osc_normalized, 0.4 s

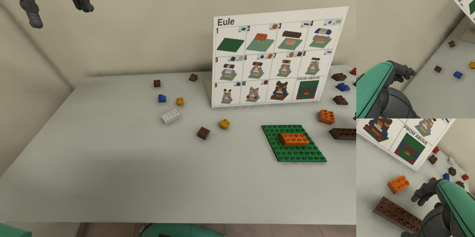R 528 -469 53, 0 0 -100, 100 8 0, 57, tips 15 10 124, 24 82 126, 6 82 125, -10 40 66, -21 39 59. L 498 299 333, 0 -1 -100, -99 17 0, 96, tips 15 12 123, 21 -106 124, 4 -106 125, -13 -107 122, -28 -104 102. Base. Head 11 33. Camera 219 17 379, 62 16 -77, 18 -98 -6

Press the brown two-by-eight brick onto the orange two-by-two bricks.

[0.002, -0.003, -0.007, 0.000, 0.000, 0.000, -0.09, -0.001, 0.021, 0.001, 0.000, -0.016, 0.001, 0.000, -0.017, 0.001, 0.000, 0.000, 0.000, 0.000, 0.000, 0.000, 0.000, 0.000, 0.000, 0.000, 0.000, 0.000, -1.00, 0.000, 0.000, 0.000, 0.000, 0.000, 0.000, 0.000, 0.000, 0.000, 0.000, 0.000, 0.000, 0.000, 0.000, 0.000, 0.000, 0.000, 0.000, 0.000, 0.000]
